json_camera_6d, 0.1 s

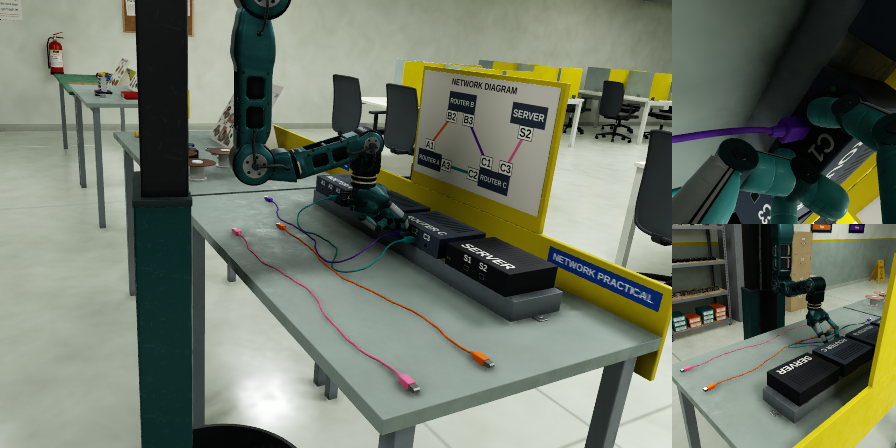R 139 19 1423, 52 68 52, 73 -67 14, 39, tips 0 29 106, 24 14 152, -23 14 152. Base. Camera 1369, 7 -95 -30
{"arm": {"position": [0.139, 0.019, 1.423], "rotation": [-0.438, -0.306, 0.846, 0.730, -0.670, 0.136], "gripper": 0.039, "thumb": [0.000, 0.029, 0.106], "index": [0.024, 0.014, 0.152], "middle": [-0.023, 0.014, 0.152]}, "base": [0.000, 0.000, 0.000]}

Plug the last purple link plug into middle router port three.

{"arm": {"position": [0.130, 0.012, 1.421], "rotation": [-0.469, -0.303, 0.830, 0.718, -0.678, 0.158], "gripper": 0.040, "thumb": [0.000, 0.030, 0.106], "index": [0.023, 0.013, 0.153], "middle": [-0.024, 0.013, 0.152]}, "base": [0.000, 0.000, 0.000]}
